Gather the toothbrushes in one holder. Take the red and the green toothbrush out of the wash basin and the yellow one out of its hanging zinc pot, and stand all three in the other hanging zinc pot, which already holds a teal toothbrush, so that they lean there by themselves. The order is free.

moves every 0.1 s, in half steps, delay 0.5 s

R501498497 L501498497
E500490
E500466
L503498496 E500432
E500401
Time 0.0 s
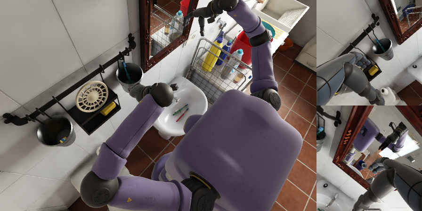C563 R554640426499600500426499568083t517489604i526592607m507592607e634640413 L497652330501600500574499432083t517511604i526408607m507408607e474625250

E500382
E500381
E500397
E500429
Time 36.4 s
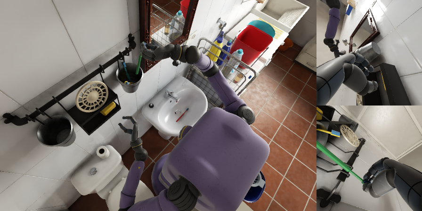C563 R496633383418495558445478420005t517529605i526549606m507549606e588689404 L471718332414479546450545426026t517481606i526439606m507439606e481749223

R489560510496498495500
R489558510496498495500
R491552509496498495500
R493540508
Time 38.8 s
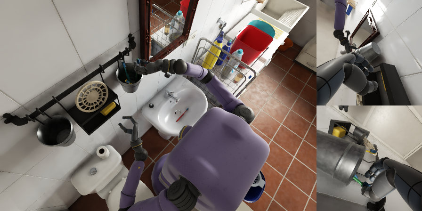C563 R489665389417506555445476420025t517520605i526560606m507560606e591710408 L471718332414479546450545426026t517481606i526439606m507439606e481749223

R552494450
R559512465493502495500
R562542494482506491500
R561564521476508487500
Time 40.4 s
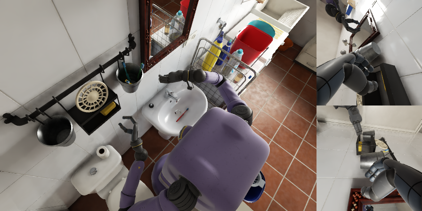C563 R524703398432550554427461445025t517520605i526561606m507561606e622730413 L471718333414479546450544426026t517481606i526439606m507439606e481749223

R557582530478516486500
R558580527478516486500
R558580527478518486500
R557582526479520488500
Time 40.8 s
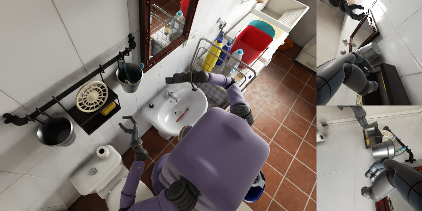C563 R535721406443567548418459461025t517520605i526561606m507561606e640734411 L471718333414479546450544426026t517481606i526439606m507439606e481749223

R559582525480520487500
R560584522480520487500
R558582523480522487500
R556586519482522486500
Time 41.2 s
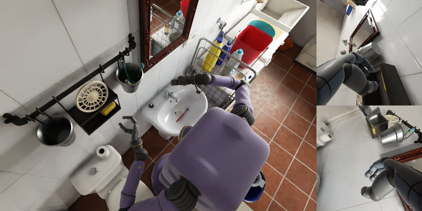C563 R548740413456580541410462478025t517520605i526561606m507561606e657732407 L471718333414479546450544426026t517481606i526439606m507439606e481749223

R553586518482522486500
R551588518483522488500
R547590519483522488500
R545594518483522488500
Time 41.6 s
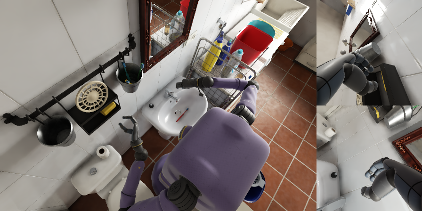C563 R561759419470589534405469497025t517520605i526561606m507561606e669727403 L471718333414479546450544426026t517481606i526439606m507439606e481749223

R541594516483522488500
R540594514483522488500
R536596514484522490500
R533596513486522489500
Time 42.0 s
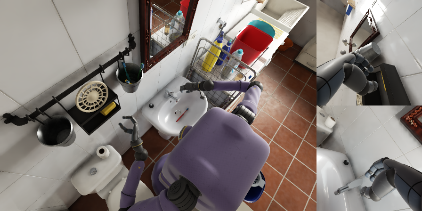C563 R572779423483595525404478517025t517520605i526561606m507561606e674725400 L471718333414479546450544426026t517481606i526439606m507439606e481749223

R530598512486522489500
R527598514486522489500
R526600512486522489500
R523594511488520490500
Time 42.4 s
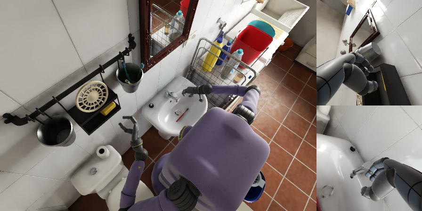C563 R581800427495599514407490535025t517520605i526561606m507561606e674733397 L471718333414479546450544426026t517481606i526439606m507439606e481749223

R520584510489518492500
R517572507489516492500
R514560506492514493500
R512544505496510495500
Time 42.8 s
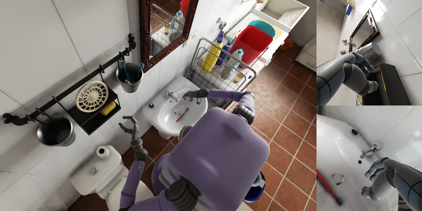C563 R588822430504600503414502550025t517520605i526561606m507561606e670745392 L471718333414479546450544426026t517481606i526439606m507439606e481749223

R508532503496508497500
R506518499
hold
R502498499
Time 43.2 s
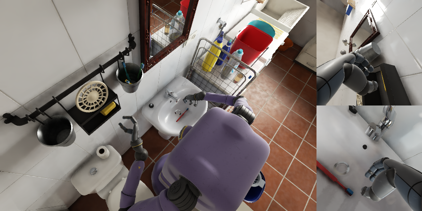C563 R592841432510599493422513561025t517520605i526561606m507561606e662755389 L471718333414479546450544426026t517481606i526439606m507439606e481749223

hold
hold
hold
R499496498
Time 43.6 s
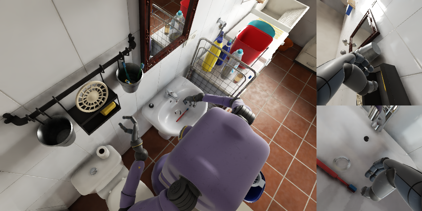C563 R594847433512599490425516564025t517520605i526561606m507561606e658759388 L471718333414479546450544426026t517481606i526439606m507439606e481749223

R497496499
hold
hold
R502500495
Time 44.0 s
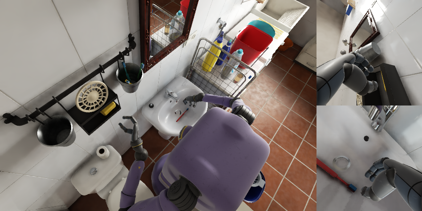C563 R594847433512599490425515564025t517520605i526561606m507561606e658759388 L471718333414479546450544426026t517481606i526439606m507439606e481749223

R504514485
R507528472
R508540471
R507544479
